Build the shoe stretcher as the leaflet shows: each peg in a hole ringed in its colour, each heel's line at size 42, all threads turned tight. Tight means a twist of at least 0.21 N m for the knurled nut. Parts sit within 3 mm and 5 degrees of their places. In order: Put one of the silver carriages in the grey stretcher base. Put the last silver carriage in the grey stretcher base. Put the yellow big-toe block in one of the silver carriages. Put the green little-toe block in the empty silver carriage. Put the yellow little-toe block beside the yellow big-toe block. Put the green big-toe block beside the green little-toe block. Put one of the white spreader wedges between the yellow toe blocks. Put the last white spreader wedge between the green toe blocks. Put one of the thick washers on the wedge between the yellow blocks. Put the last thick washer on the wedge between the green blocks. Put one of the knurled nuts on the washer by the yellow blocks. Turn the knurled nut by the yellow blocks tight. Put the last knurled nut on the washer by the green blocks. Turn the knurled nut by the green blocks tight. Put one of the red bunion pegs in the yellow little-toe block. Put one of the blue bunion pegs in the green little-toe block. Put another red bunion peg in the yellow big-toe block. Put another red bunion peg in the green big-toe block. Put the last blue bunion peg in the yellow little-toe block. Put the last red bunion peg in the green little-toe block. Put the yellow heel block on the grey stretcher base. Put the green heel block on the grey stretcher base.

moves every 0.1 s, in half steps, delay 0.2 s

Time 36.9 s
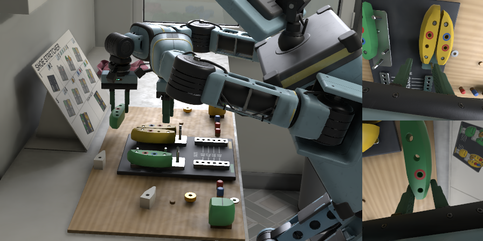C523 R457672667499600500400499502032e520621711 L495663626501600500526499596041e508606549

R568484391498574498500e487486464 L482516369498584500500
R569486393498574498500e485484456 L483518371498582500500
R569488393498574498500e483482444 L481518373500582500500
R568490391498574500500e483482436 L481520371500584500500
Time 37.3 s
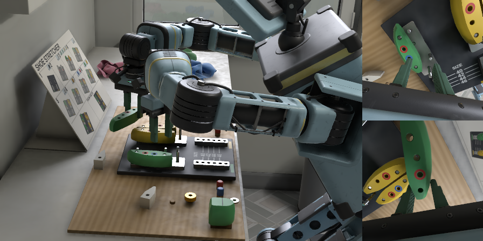C523 R472667642499600500417499556032e517617703 L490667594500600500582500557041e513613517

R567494393500574500500e485484432 L481522373498582498500
R564500400500570500500e488486429 L483524381498578500500
R558506409498564500500 L485526393500572500500
R544516432498548500500 L488530419500554500500
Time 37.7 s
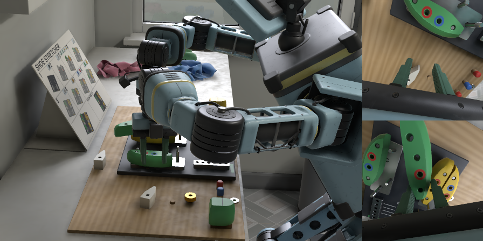C523 R485666622499600500452499588032e515614692 L487670570500600500600500507041e521617501

R526520458498530500500 L492528449500534500500
R513516481500514500500 L495518476498516500500
R503506495500504500500
hold
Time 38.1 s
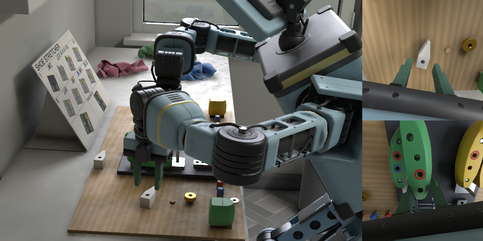C523 R495669606498600500488499599032e513614680 L484677551500600501594500466041e531622489

L500500502500500500500
L500502500
R498506500 L500514500
R498514500500502502500 L500526500
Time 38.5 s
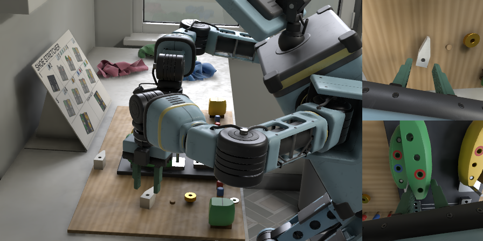C523 R495670606499600500488499599032e513614680 L484677551500600500594500465041e531622489

R500520500 L500532500
R500522500 L500532500
R500526500 L500526500
R500530500 L500518500
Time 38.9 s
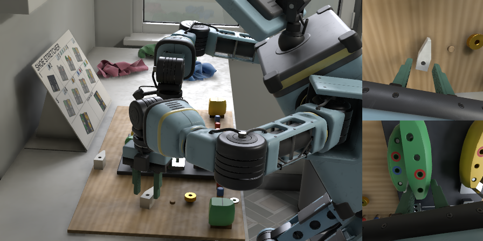C523 R495673606498600501489499599032e513616680 L484683551500600500594500465041e531625489

R500528500 L500510500
R500520500
R500512500
hold
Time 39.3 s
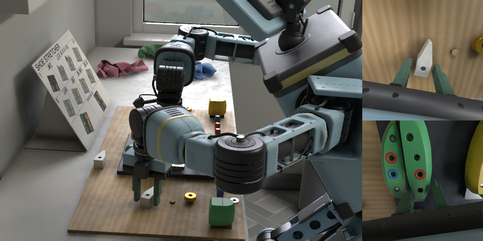C523 R495678606498600501489499599032e512619680 L484686551500600500594500465041e531626489

hold
R500504502500500500510 L500500500500500498460
R500504502500500500506
R500502500
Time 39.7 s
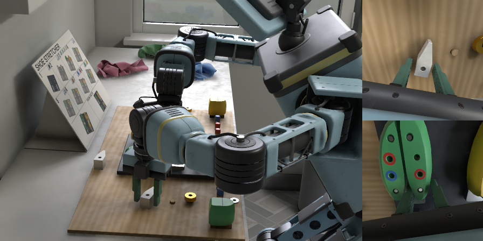C523 R495680606498600500489499599038e512620680 L484686551500600500594500465038e531626490

hold
hold
hold
R500482500e502482498
R500454500
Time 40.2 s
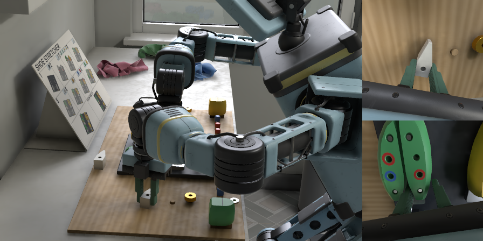C523 R495680606498600501489499599038e512620680 L484686551501600500594500465026e530626490

R500430510500492500500 L501486506500498502500
R501420528500480498500 L505458513500494500500
R501432559500462498500 L509438535500478500500e487466515
R504464595500438500500 L515434568500458500500
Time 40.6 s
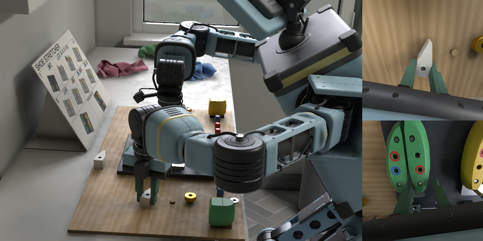C523 R495669607498600500485499599038e513613683 L484684552500600500594500466026e530624490

R507494617500422500500 L522442593500442500500
R505508621502418498500 L525452605500434500500
R505512619502418498500e540516608 L527462609500430500500e453466574
R505514619502420500500e547512603 L527468609500430500500
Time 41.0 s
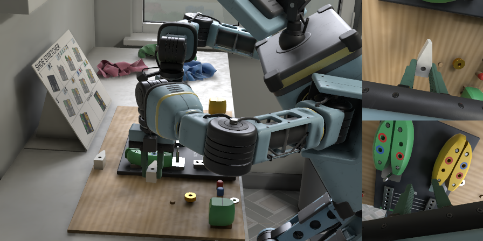C523 R496663628498600499441500581038e518614705 L488671567500600500600500499026e522617500

R507516619502420500500 L528470611500428500500
R505518619502418500500 L529472615502426500500
R504522615500420500500 L529474615502426500500e469466600
R506528603500428500500 L528478613500428500500e477464600
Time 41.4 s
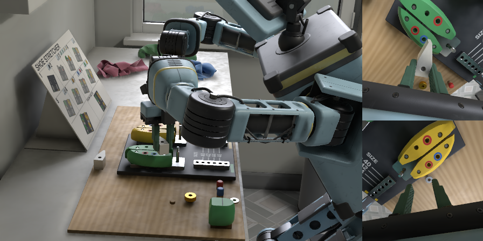C523 R497666653499600500406499533038e530619727 L494664591500600500587500550026e512610519

R506530580502444500500 L528480613500428500500
R502532553502464500500 L529486615502426500500
R501526526502480500500 L527496609502430502500
R500514510 L526510599500436500500
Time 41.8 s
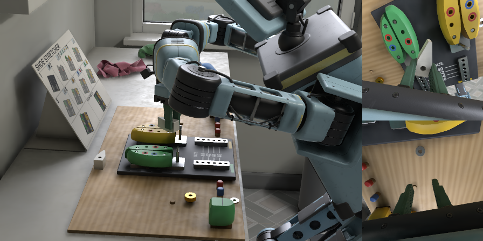C523 R499672674499600499401499486038e541624739 L501659616501600500548500588026e509604542

L519522576500450500500
L511534545502470502500
L503530518502488502500
L501514504500496500500
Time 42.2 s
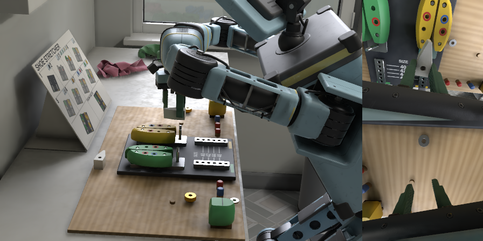C523 R499674676500600500402500480038e542624739 L506662635501600500508500600026e509604558

L500504500
L500500500500500500500
hold
L500504500
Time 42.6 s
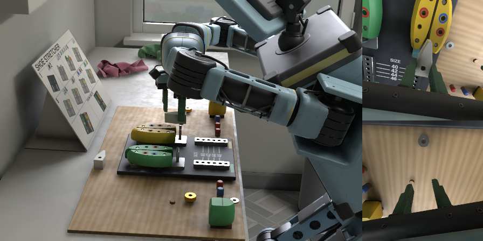C523 R498674676500600500402500481038e541624739 L506665636501600500505500600026e508605559

L502512500500500502500
L502518500499500504500
L500520500
L500524500
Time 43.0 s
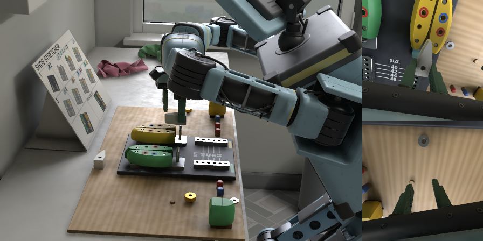C523 R498674676500600500402500481038e541624739 L506667636500600500505500600026e508606559

L500526500e498508500
L500530500e498510498
L500534500e496516503
L500534500e496518501
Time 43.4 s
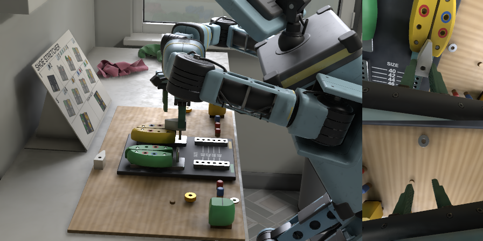C523 R498674676500600500402500481038e541624739 L506672636499600500505500600026e508608560

L500528500e498510500
L500520500
L500508500
hold
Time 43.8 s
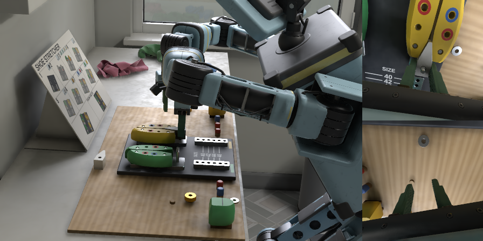C523 R498674676500600500402500481038e541624739 L506679636499600500505500600026e507610560

hold
L500504500500500498510
hold
hold
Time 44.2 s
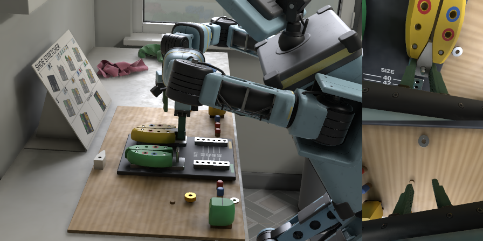C523 R499674676500600500402500481038e541624739 L506679636498600500504500600031e507610560

hold
L500480500
L500448500
R499504486 L481432487500516500500
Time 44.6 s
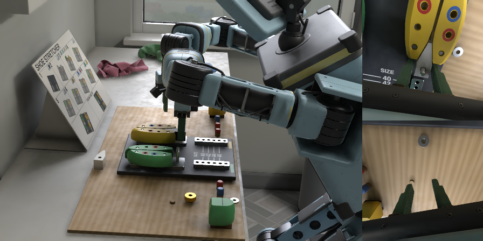C523 R498674676500600500402500481038e541624739 L506678636499600500505500600036e507610560

R498512460 L446436466500546500500
R496522440e460502463 L416458447500568498505e494510448
R497526431 L405482439500578498500e492528449
R497526433 L405500439500580500500
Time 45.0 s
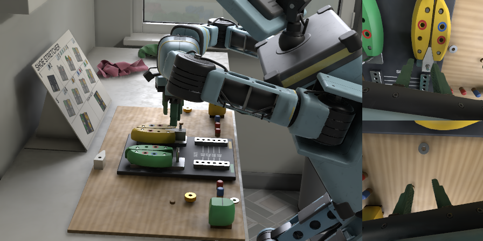C523 R498676670500600500402500481038e539625737 L499666632499600500526500596036e508606556

R498522447 L407506443500580500500
R499518462 L407510443498580500500
R498510480 L409514442498578500500
R501504494 L411514442500576500500
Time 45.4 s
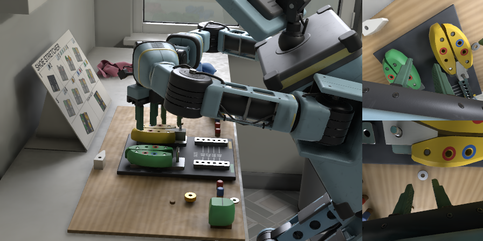C523 R497682657500600500402500481038e529627727 L475666618500600501580500560041e506613546

L412518444500576500500
R500500500 L412526446500574500500
L426534453498566500500
L447540468498546502500
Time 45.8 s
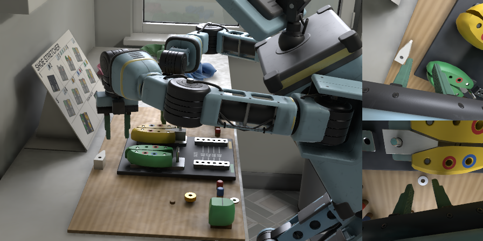C523 R497682656500600500402500481038e529627726 L458670607501600501599499515041e506617545

L473536485500524502500
L491520494500510502500
hold
hold
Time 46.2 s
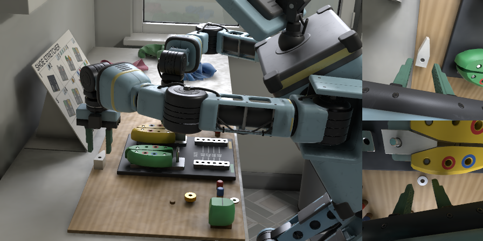C523 R497682656500600500402500481038e529627726 L449677601500600501599500485041e505622547

L498500500500500500500
L498500500
hold
L502504502
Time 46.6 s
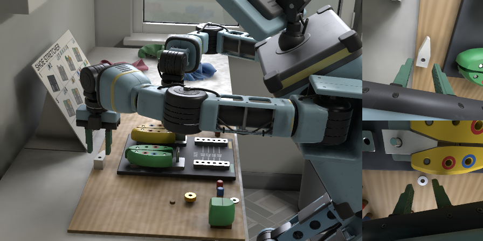C523 R497682656500600500402500481038e529627726 L448677601500600501599500485041e505622548

L500518500
L500530498
L500532500
L500530500
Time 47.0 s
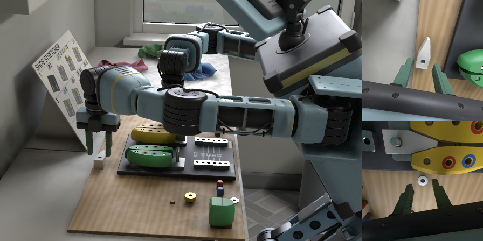C523 R497682656500600500402500481038e529627726 L448680600500600500599500485041e505623547

L500524500
L500516500
L500508500
hold
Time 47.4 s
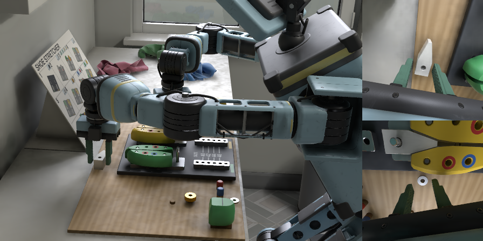C523 R497682656500600500402500481038e529627726 L449686601500600501599500485041e505627547

hold
L500500500500500500460
hold
hold
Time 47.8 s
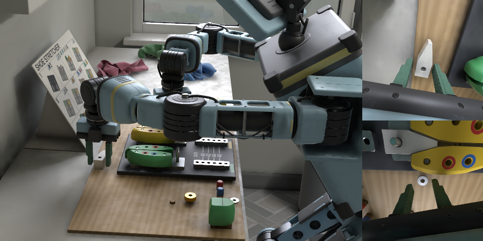C523 R497682656500600500402500481038e529627726 L448686600500600501599500485032e505627547

hold
L500498500
L506476499500496500500
L512446500500488500500
L536426499500468500500
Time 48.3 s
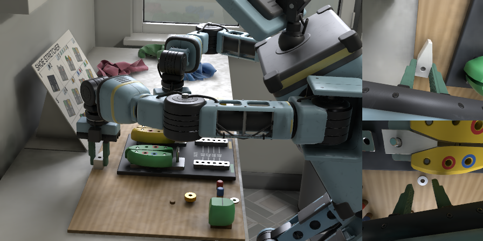C523 R497682656500600500402500481038e529627726 L449686600500600500599500486026e505626547

L565424499500446500500
Re500500502 L583434498500430500500e511452443
L589448499500422498500e512458449
L593458498500418498500e517452454
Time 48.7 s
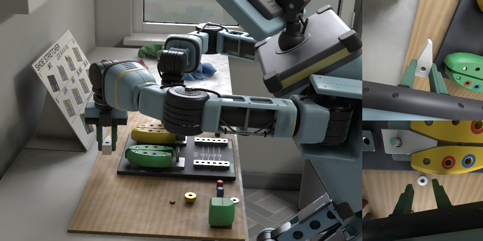C523 R497682656500600500402500481038e529627726 L456673600499600500600501508026e506619540

L596462500500416498500e519452460
L600468499500414498500e519462462
L599472497500414498500e518468466
L599482497502414498500e519468470
